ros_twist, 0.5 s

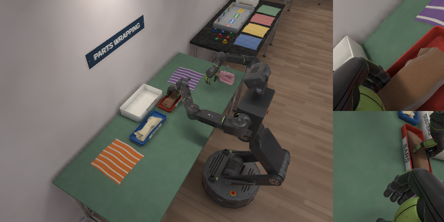R 413 -259 137, -9 -15 -99, 50 85 -17, 37, tips 15 21 124, 21 73 125, 4 73 125, -12 74 121, -28 75 109. L 654 -43 45, 0 0 -100, -99 15 0, 46, tips 20 -11 125, 21 -72 127, 4 -70 127, -13 -68 122, -28 -60 109. Base. Camera -76 1225 1407, 37 -58 -73, -85 -52 -1

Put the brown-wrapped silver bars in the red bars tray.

right_twist: {linear: {x: 0.000, y: 0.000, z: 0.000}, angular: {x: 0.00, y: 0.00, z: 0.00}}
right_gripper: {position: 0.037}
right_thumb: {thumb_x: 0.000, thumb_y: 0.000, thumb_z: 0.000}
right_index: {index_x: 0.000, index_y: 0.000, index_z: 0.000}
right_middle: {middle_x: 0.000, middle_y: 0.000, middle_z: 0.000}
right_ring: {ring_x: 0.000, ring_y: 0.000, ring_z: 0.000}
right_little: {little_x: 0.000, little_y: 0.000, little_z: 0.000}
left_twist: {linear: {x: -0.003, y: 0.000, z: -0.018}, angular: {x: 0.00, y: 0.02, z: -0.02}}
left_gripper: {position: 0.030}
left_thumb: {thumb_x: 0.000, thumb_y: 0.000, thumb_z: 0.000}
left_index: {index_x: 0.000, index_y: 0.000, index_z: 0.000}
left_middle: {middle_x: 0.000, middle_y: 0.000, middle_z: 0.000}
left_ring: {ring_x: 0.000, ring_y: 0.000, ring_z: 0.000}
left_little: {little_x: 0.000, little_y: 0.000, little_z: 0.000}
cmd_vel: {linear: {x: 0.000, y: 0.000}, angular: {z: 0.000}}
